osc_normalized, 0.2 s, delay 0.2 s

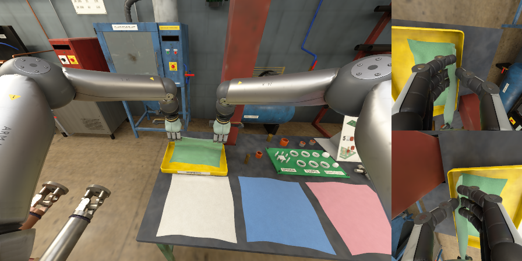R 677 -61 108, 28 1 -96, -96 -2 -28, 0, tips 0 -5 142, 23 10 147, 0 12 147, -23 9 146. L 675 166 108, 29 1 -96, 96 3 29, 0, tips 0 6 143, 23 -10 147, 0 -10 144, -23 -10 147. Base. Head 6 37. Camera 143 9 560, 79 8 -61, 10 -100 0

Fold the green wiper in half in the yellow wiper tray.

[-0.048, 0.001, -0.043, 0.003, -0.008, -0.003, 1.00, 0.000, 0.000, 0.000, 0.000, 0.000, 0.000, 0.000, 0.000, 0.000, 0.000, 0.000, 0.000, -0.042, -0.004, -0.044, 0.001, -0.014, -0.001, 1.00, 0.000, 0.000, 0.000, 0.000, 0.000, 0.000, 0.000, 0.000, 0.000, 0.000, 0.000, 0.000, 0.000, 0.000, 0.000, 0.000, 0.000]
